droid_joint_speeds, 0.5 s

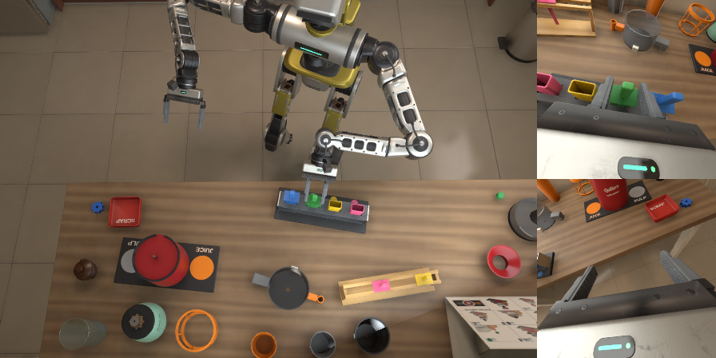R joints 100 93 -104 131 57 -43 -140, 453 -326 992, 77 16 -62, 21 -98 0, 110. L joints 69 46 -82 123 19 -90 -91, 511 187 937, 79 19 -59, 24 -97 0, 44. Torso joints 383. Base. Camera 941 228 2288, -30 -15 -94, -40 92 -1

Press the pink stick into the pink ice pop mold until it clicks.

[0.00, 0.00, 0.00, 0.00, 0.00, 0.00, 0.00, 0.00, 0.05, 0.20, 0.17, 0.32, 0.17, -0.04, 0.07, 0.60, 0.000, 0.000, 0.000, 0.000]
